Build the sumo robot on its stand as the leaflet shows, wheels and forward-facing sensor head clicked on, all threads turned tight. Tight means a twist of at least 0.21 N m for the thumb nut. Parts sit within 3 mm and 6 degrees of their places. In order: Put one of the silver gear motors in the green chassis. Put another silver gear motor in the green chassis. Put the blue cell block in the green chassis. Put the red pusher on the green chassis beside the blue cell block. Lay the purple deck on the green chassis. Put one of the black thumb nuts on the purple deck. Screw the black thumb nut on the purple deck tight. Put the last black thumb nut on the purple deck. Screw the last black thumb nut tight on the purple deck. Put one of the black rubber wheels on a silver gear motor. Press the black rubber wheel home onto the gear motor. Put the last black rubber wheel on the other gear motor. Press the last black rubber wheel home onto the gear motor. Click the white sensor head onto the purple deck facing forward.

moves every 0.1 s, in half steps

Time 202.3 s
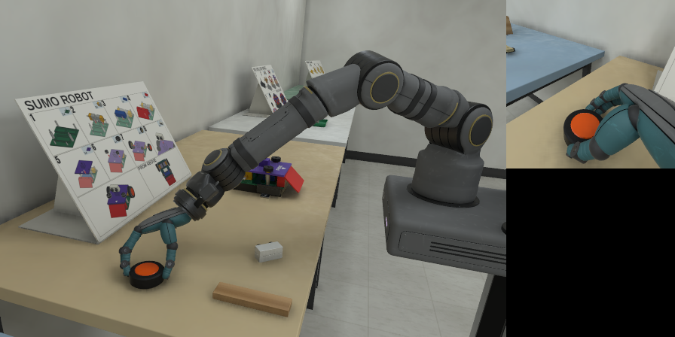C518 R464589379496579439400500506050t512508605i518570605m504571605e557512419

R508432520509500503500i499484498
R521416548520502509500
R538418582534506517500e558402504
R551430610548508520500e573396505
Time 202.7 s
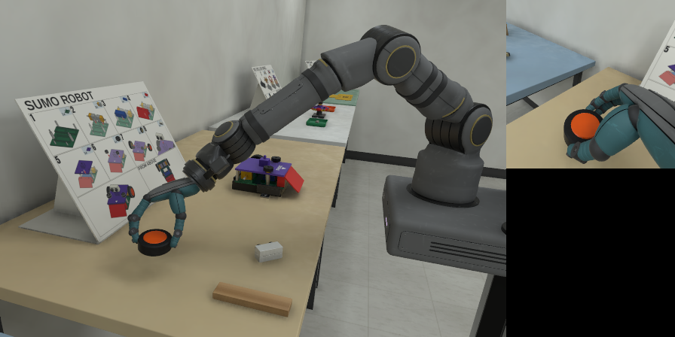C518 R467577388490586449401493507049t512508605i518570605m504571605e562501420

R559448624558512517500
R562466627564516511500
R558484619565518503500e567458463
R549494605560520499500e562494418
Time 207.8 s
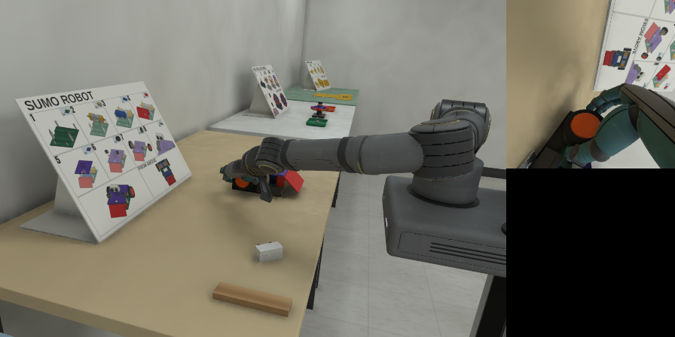C518 R500583474522559578404500527058t512504605i518574606m503575605e578535388

Rt501494500m500505500
Rm500502500
R500500500
R496500488t500501500
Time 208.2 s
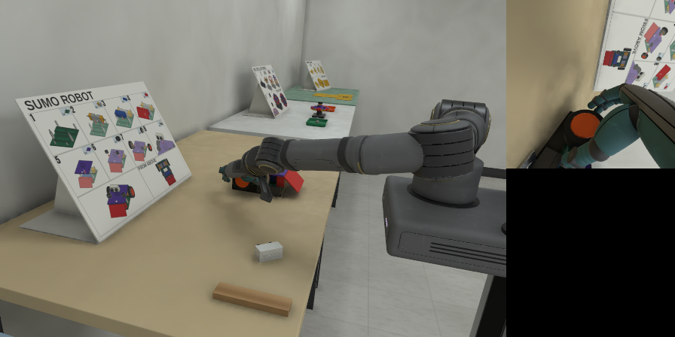C518 R500583473522559578404500527069t513498605i518579606m503580605e578535388

R493500474t500501500
R489500462
R489500460
R491500471
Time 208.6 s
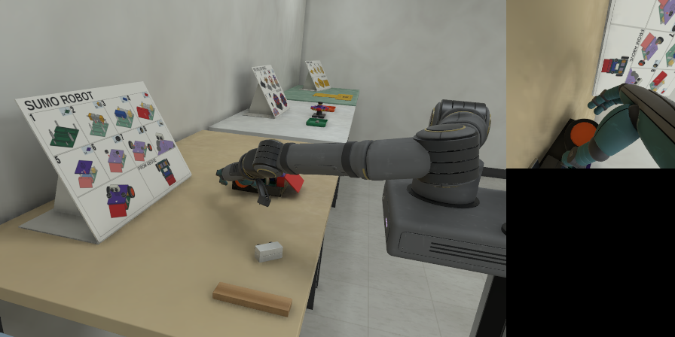C518 R499584468522559578404500527068t513499605i518579605m503580605e580536387

hold
hold
hold
hold
R509500499t500505500i500495500m500494500
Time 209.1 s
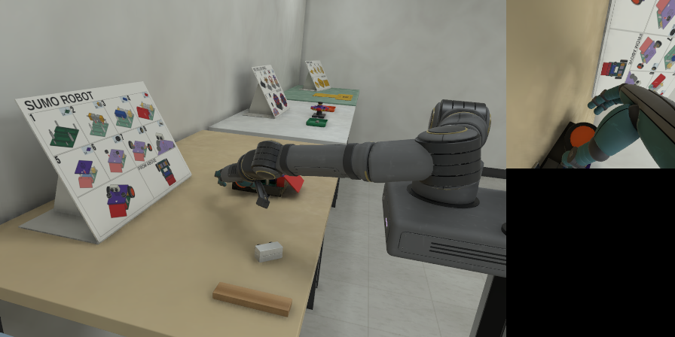C518 R498584466522559578404500527067t513499605i518579605m503580605e580537386

R520502499t500511500i500489500m500489500
R527504495t500512500i500489500m500488500
R530504494t500506500i500497500m500498500
R527504497t501525496i499485498m500492499
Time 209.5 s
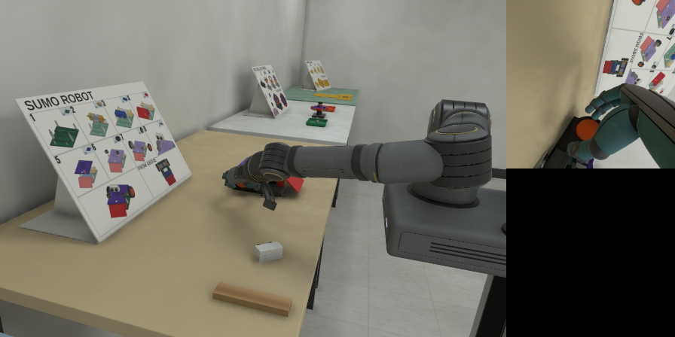C518 R502584465521559578404499527046t513510605i518569606m503570605e583537385

R521504501t500502500i500497500m500498500
R514504507t501515497i500488498m500492499
R510502512t499491501i500505501m500501501
R507500515i500505500m500501500
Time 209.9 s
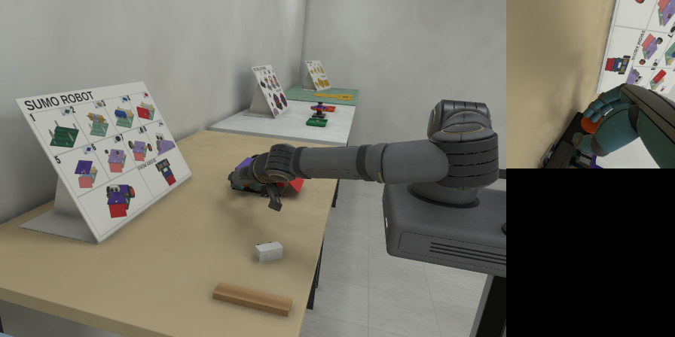C518 R505585466522559578404500527032t513519604i518562605m504565605e585536384

R506500519
R504498523
R506498525m500501500
R507500526
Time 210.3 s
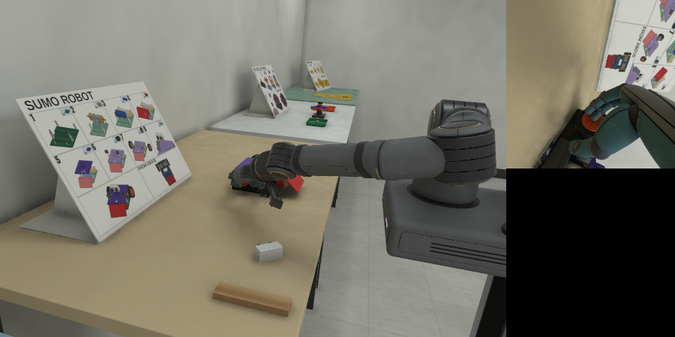C518 R505584468521559578404500526041t512513605i518567605m504566604e584535384

R510500529
R511502534m499501502
R514502537
R514502537
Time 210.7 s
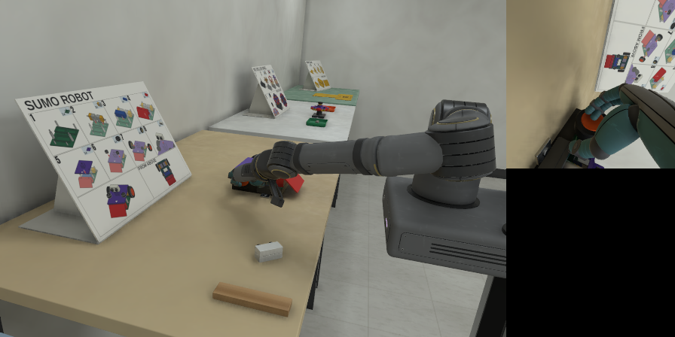C518 R505584470519559579403499524041t512512605i518567605m506565603e583533385

R516504538m497503504
hold
Rm496504505
Rm495505506
hold
Rm494506506
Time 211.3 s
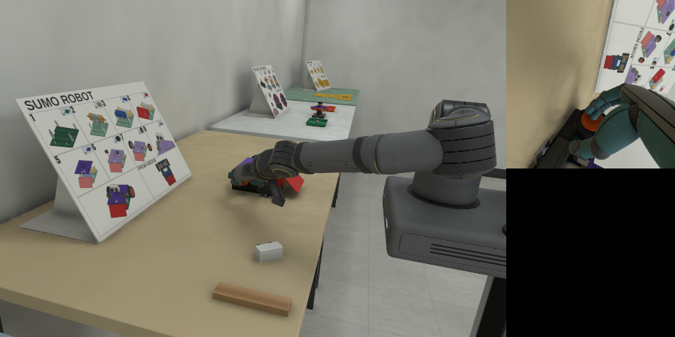C518 R505584470518559579403499523041t512512605i518567605m506564603e583532385

Rm494507506
R511504521m493507506
R501504492m493508506
R486502457496508499500m493508506
R469494422488502498500m493508504e514512492
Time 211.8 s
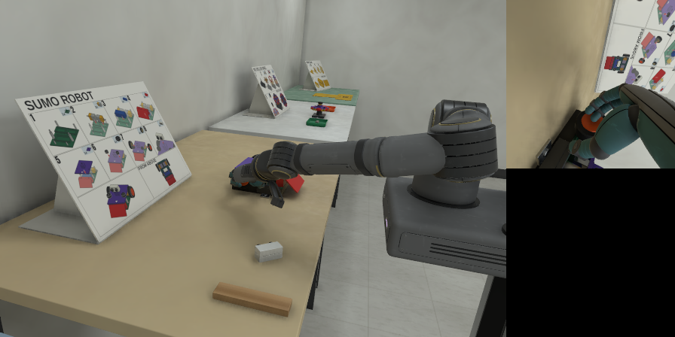C518 R505584468520559578403500525042t512512605i518567605m502568608e584534384

R453482397474494497500e507466498
R445468388459484496500m502497497e497418509
R449462400448480496500m505495496e488380526
R458458416444476496500m505495497
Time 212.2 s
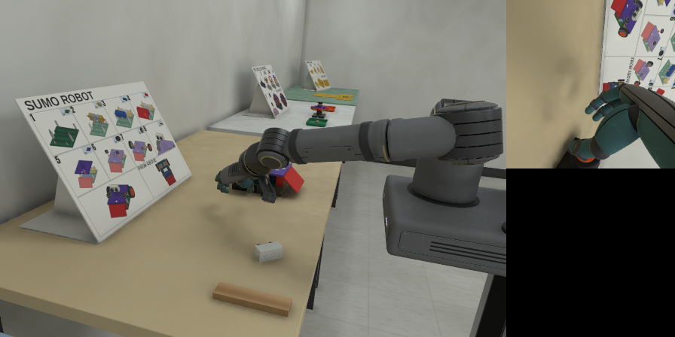C518 R497581450517572567402506518043t512512605i518567605m501569607e584524385

R471460429442474496500
R483460436441474498500
R492462440437474496500
R503464439436472495500
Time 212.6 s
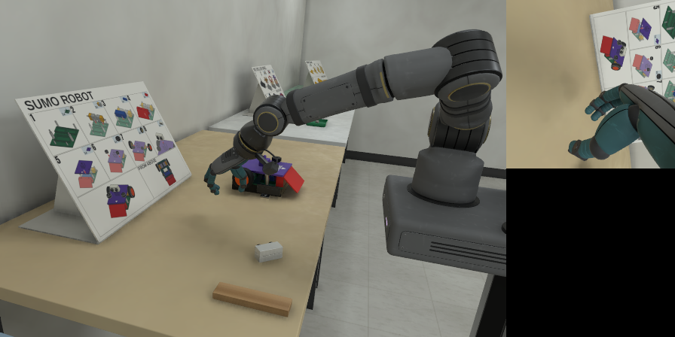C518 R493576438511590542401512501042t512512605i518567605m503567606e583501396

R513466435431470496500
R526468429429468495500e510402619
R542470420427468496500e514422612
R558476411425468496500e518440596
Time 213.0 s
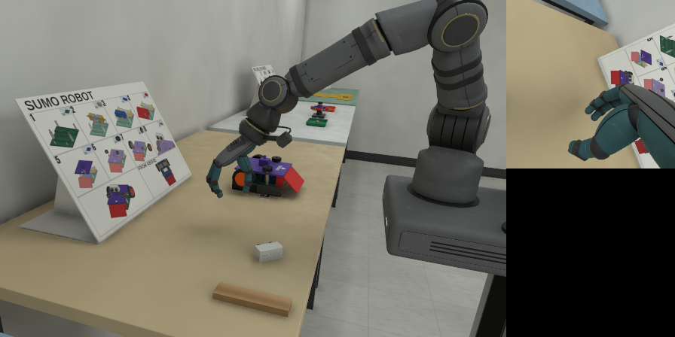C518 R497571425510599507403511479042t512512605i518567605m503567606e583483415

R570488409429470495500
R574504410439474497500
R566522426452480497500
R548538445467486496500
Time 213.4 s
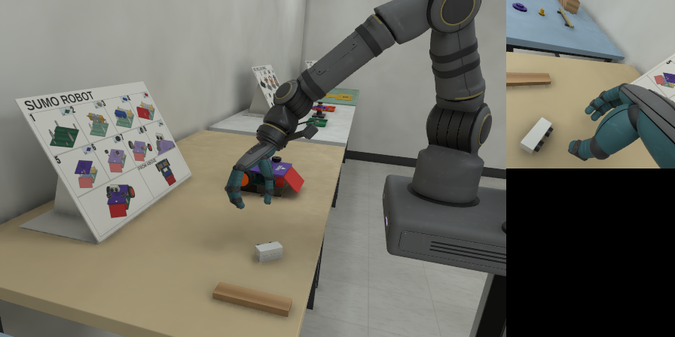C518 R508571410513596474408502462042t512512605i518567605m503567606e586478425

R528540470480492497500
R514528486
R506514496
hold
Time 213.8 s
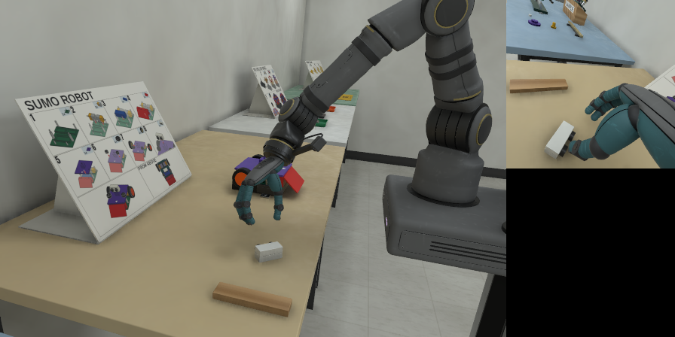C518 R512576405515593466409500459042t512512605i518567605m503567606e583479425

hold
hold
R505522493t500497500i500503500m500503499
R509544486t500491500i500508500m500508499
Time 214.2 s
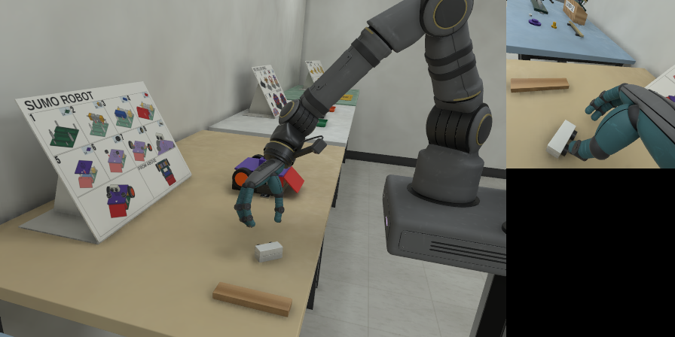C518 R512578405516593466409500459045t512511605i518568605m503568605e583480425

R511560481
R512562479m500505500
R511554481
R507544486
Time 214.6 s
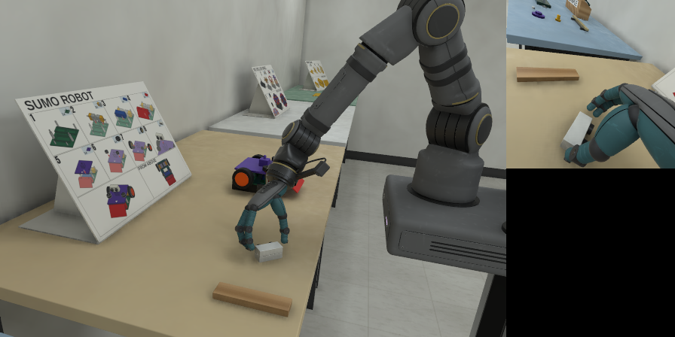C518 R514587401516593466409500459058t512504605i518575605m503575605e578484421

R505528491
hold
hold
hold
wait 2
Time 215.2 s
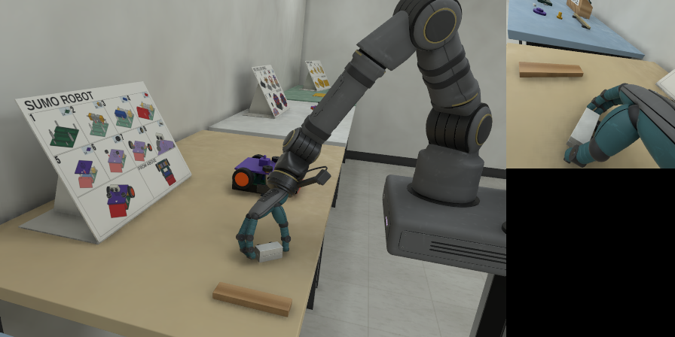C518 R515590400516593466409500459059t512503605i518575605m503575605e577485420

R499498502
hold
R500496500
Re503502492
R500498500
hold
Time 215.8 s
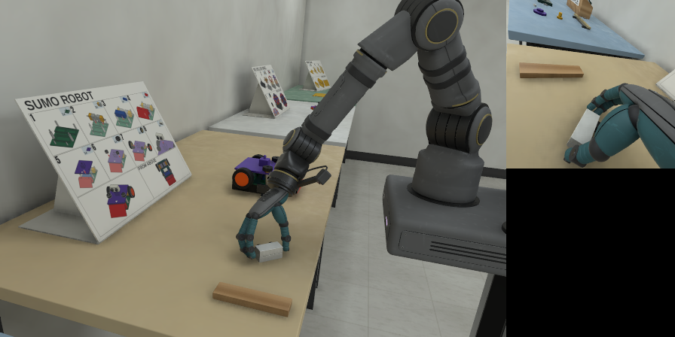C518 R515590400516593466409500459059t512503605i518575605m503575605e577485419

hold
hold
Rt500504500i500494500m500495500
hold
Rt500505500i500494500m500495500
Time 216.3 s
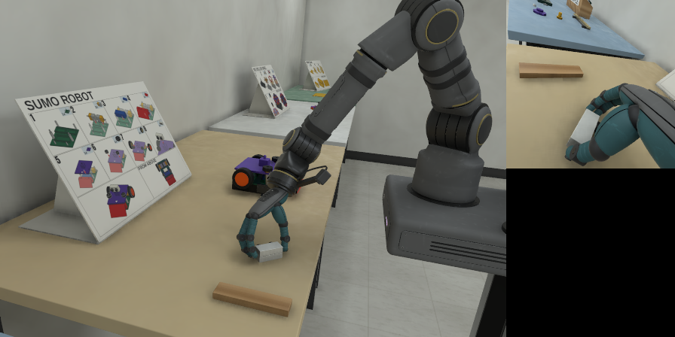C518 R515590400516593466409500459052t512506605i518570605m503571605e577486419

Rt500504500i500494500m500495500
Rt500504500i500495500m500495500
Rt500504500i500495500m500495500
Rt500499500i500501500m500495500
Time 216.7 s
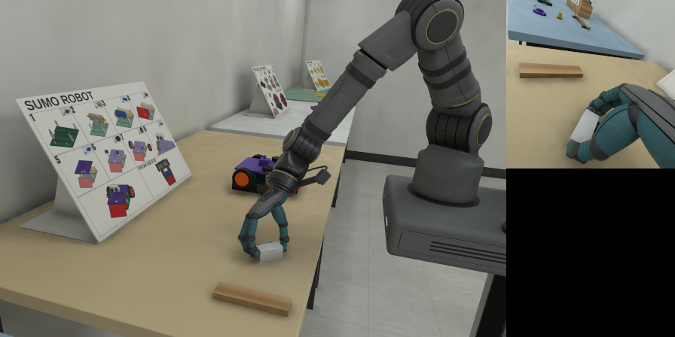C518 R515590400516593466409500459045t512508605i518566605m503566605e577486419

Rt501505500i500497500m500499500
Rt501514499i500492499m500497499
Rt501523497i499487498m500495499
R499486502t501523496i499487498m500494498
R499460504500502500500t501523495i499485497m500491498
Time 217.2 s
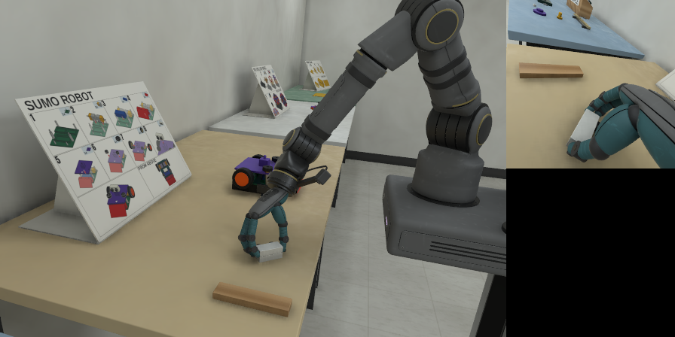C518 R515590400516593466409500459043t513510605i518565605m503566605e577485419

R496432518502516501500i500484497
R488410538503538503500t501522496
R482406561507560505500
R476414576509574505500
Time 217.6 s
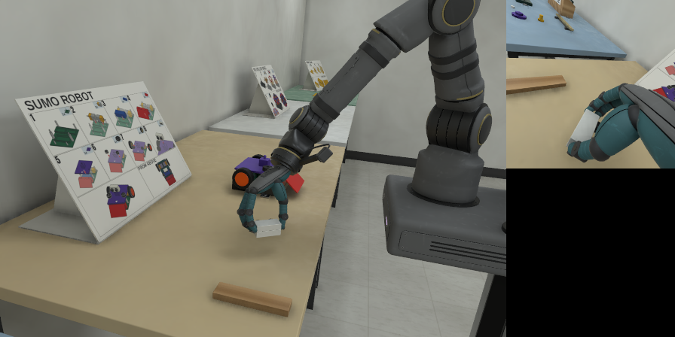C518 R513577405509594466403500474042t512510604i518565605m503565605e587477425

R475428585509580505500
R474440588508582507500
R476450587508582507500
R478456583508580507500e533488533
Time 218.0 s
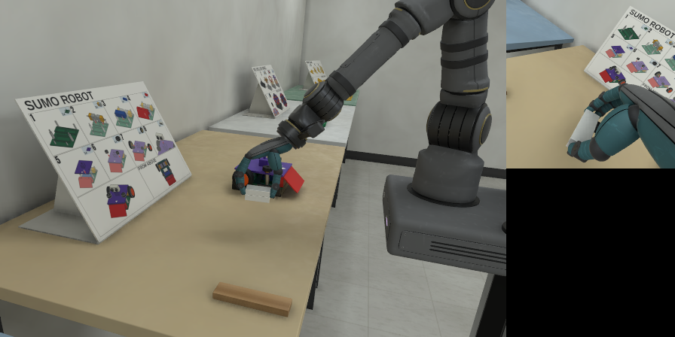C518 R508566418490595470402496519042t512510604i518565605m503565605e597472433

R483460581508580507500e521492525
R484462584505580508500
R485464586505582510500
R487466587505584510500
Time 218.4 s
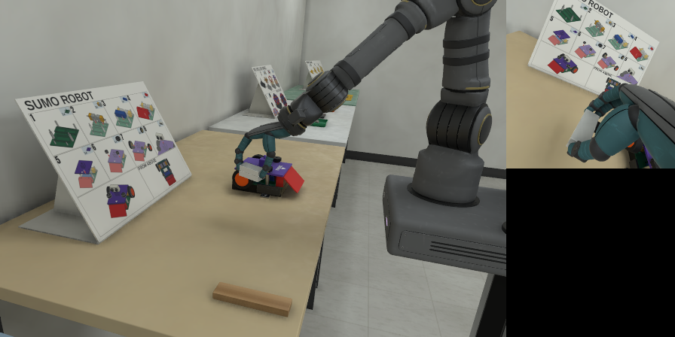C518 R504560432475595481421491560042t512510604i518565605m503565605e600471436

R490468590504586512500
R494470592502586511500
R499472596500584511500
R503472601498584510500
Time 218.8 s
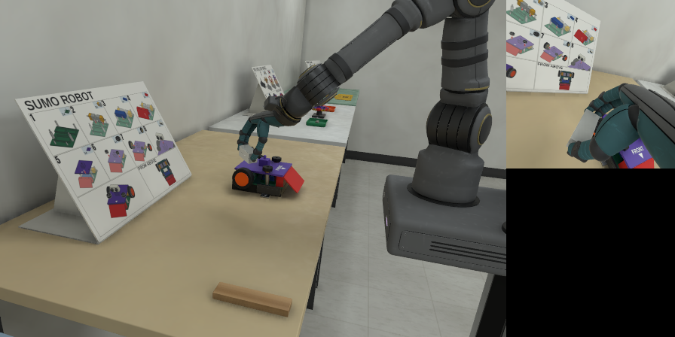C518 R503555448464593497459486590042t512510604i518565605m503565605e597471434

R510474610496584511500
R519476622492584510500
R530484633488578508500
R543494644483566505500e481506512
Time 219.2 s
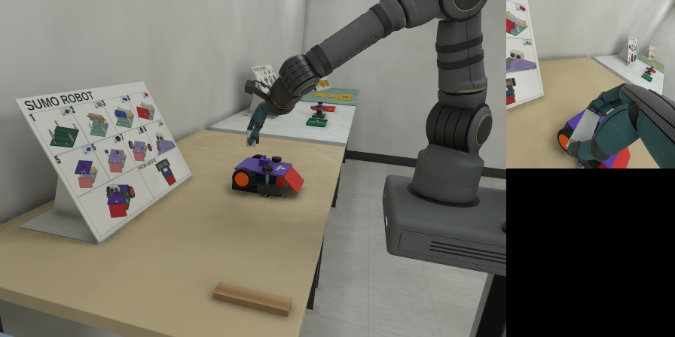C518 R505551467461591512505489599042t512510604i518565605m503565605e593473433

R550514638482550502500
R550540619484534498500
R540560587486522497500
R526568552492512497500
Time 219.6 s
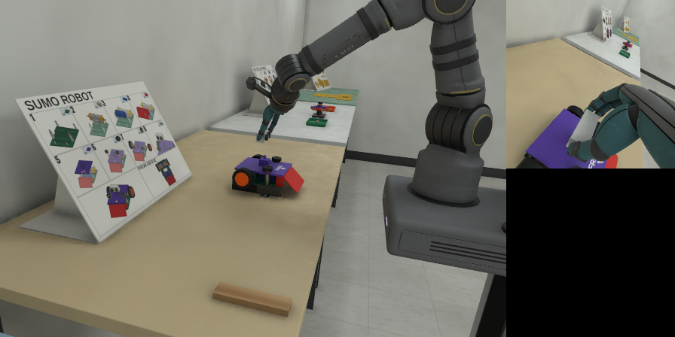C518 R513556487464592512528499596042t512510604i518565605m503565605e589474436

R513556524496508499500
R504536508
hold
hold
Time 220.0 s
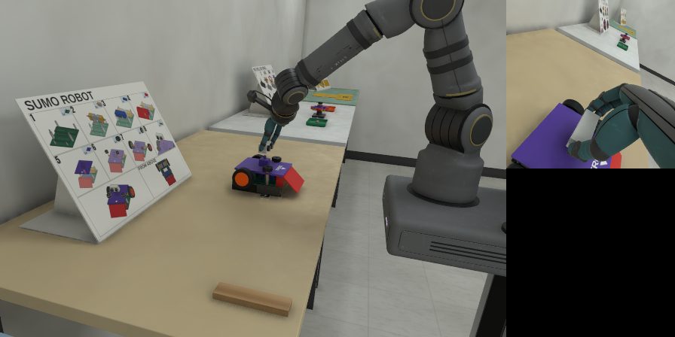C518 R514563490465593512532500595042t512510604i518565605m503565605e585476435

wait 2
R501500503
R502504505
R502506505499502502500
R501510503
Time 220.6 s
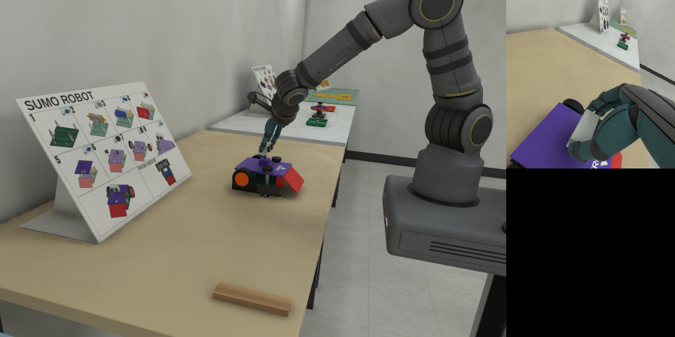C518 R514564490465593512532500595042t512510604i518565605m503565605e584476435

R499512502
R499514502500500500500
R499514502
R500512500
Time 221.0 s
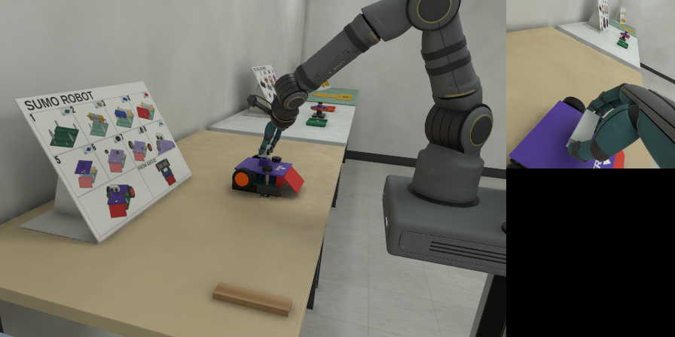C518 R514566491464593512532500595042t512510604i518565605m503565605e583477435

hold
hold
hold
R498514499t502527494i499482496m501490498
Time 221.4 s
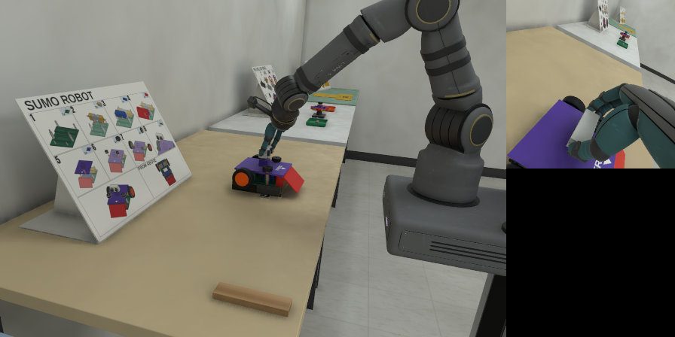C518 R515567491464593512533500595042t512510604i518565605m503565605e583477434

R498524499t503534491i499478494m501488497
R498530499498500499500
R498530499i499477494
R498532499t502534490
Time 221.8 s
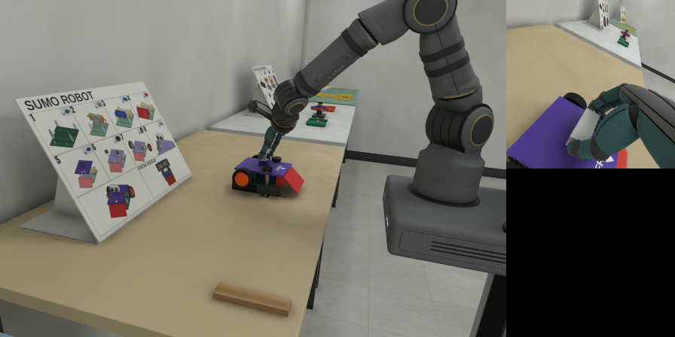C518 R515569491464593512533500595042t514510604i518565605m504565605e581478434

R496530499
hold
R496526500
R496514500
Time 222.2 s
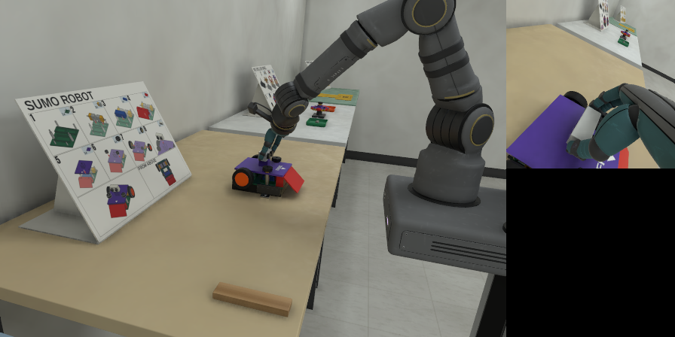C518 R515570491464592512533500595041t515511604i518565605m504565605e580479434

R496502500
R496500500
hold
hold
R498504499
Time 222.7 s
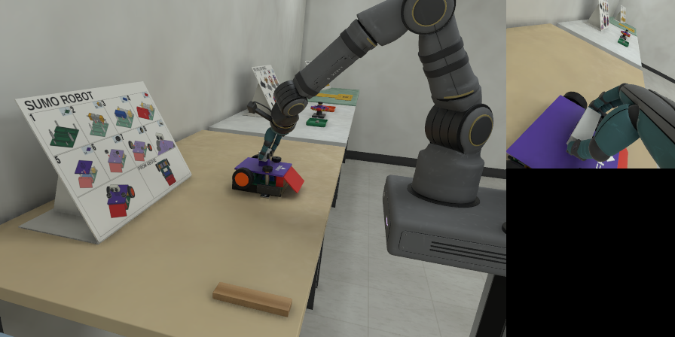C518 R515570491464593512533501595042t514511604i517565605m504565605e581478434

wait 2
Rt501518497i500488498m500494499
Rt500499500i500499500m500499500
Ri500501500m500501500
Rt500499500i500501500m500501500
Rt500499500i500502500m500502500
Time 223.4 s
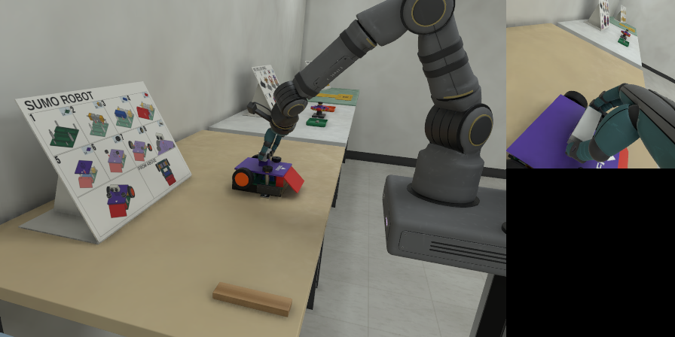C518 R515570490464593512532501595046t514508604i518568605m504568605e581478434

Rt500498500i500502500m500502500
Rt499493500i500508500m500509500
Rt499494500i500509500m500509500
Rt499496500i500505500m500505500
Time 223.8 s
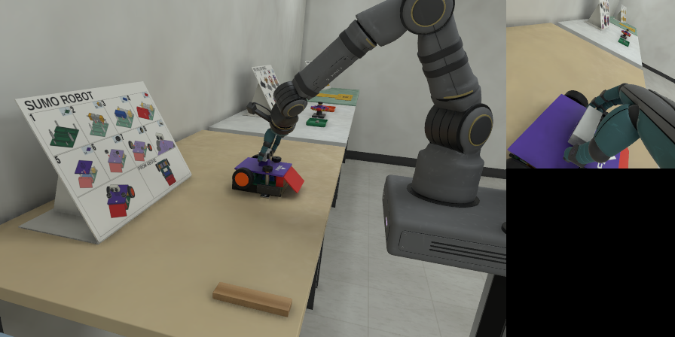C518 R514570490464593511532501595060t513503604i518576605m504576605e581479434

Rt499500500
R501482503
R502454501
R513424494
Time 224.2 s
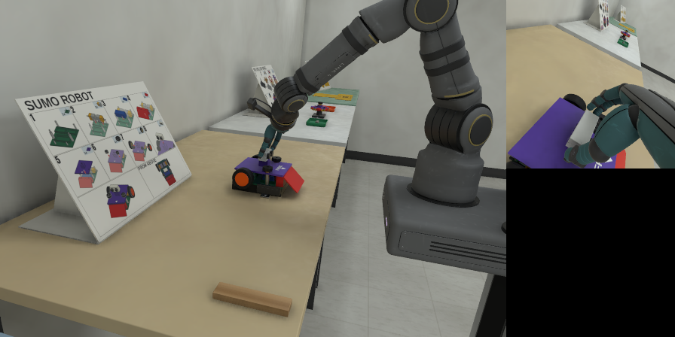C518 R515566490464593511533501595060t513503604i518576605m504576605e582477435

R533404485
R554402475
R569410470
R569426470
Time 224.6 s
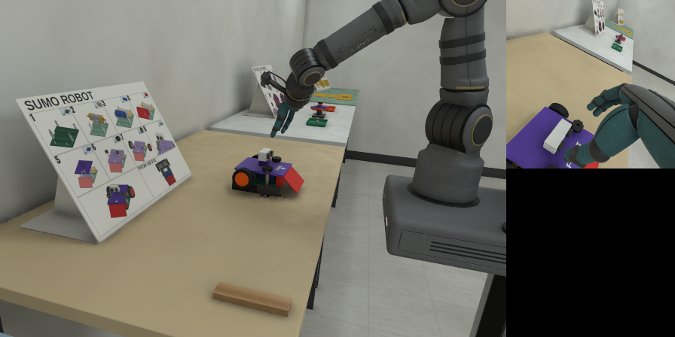C518 R523551486464593511532501595060t513503604i518576605m504576605e599471441

R559440473
R544460480
R524478487
R510490495
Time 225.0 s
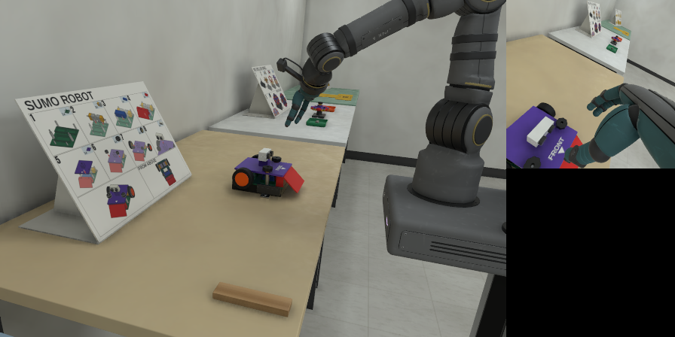C518 R530544483464593511532501595060t513503604i518576605m504576605e612469447

R503496499500500500500
hold
R499500502
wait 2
R499502502
R497502501
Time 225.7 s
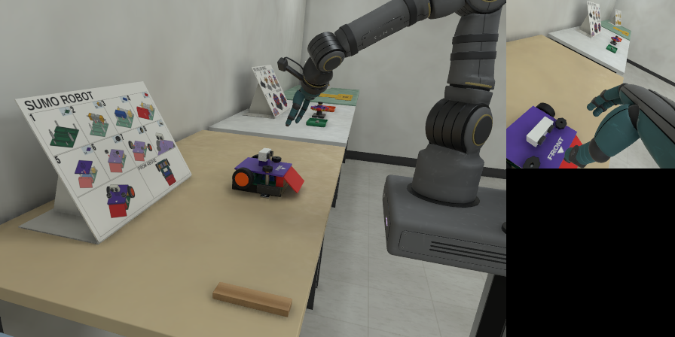C518 R530544483464593511532501595060t513503604i518576605m504576605e612469447

hold
hold
hold
hold
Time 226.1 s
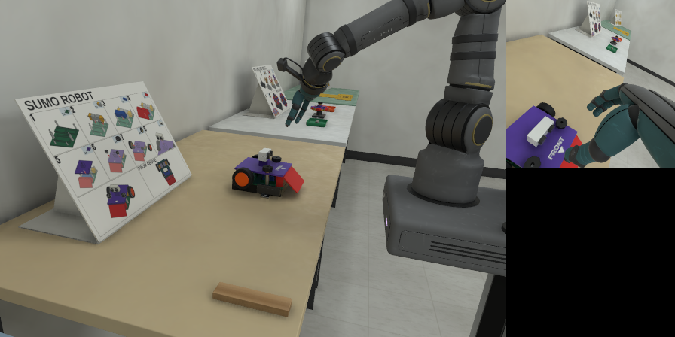C518 R530544483464593511532501595060t513503604i518576605m504576605e612469447

hold
hold
hold
hold
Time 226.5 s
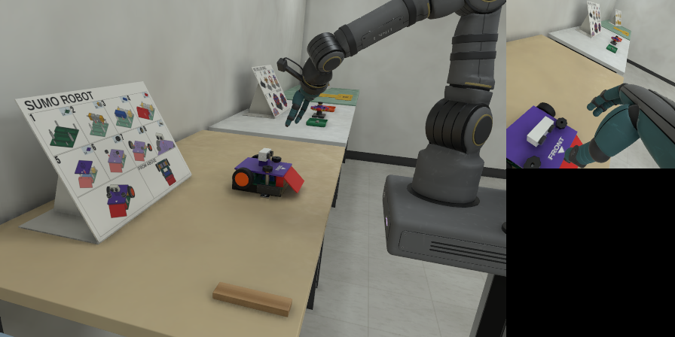C518 R530544483464593511532501595060t513503604i518576605m504576605e612469447

done
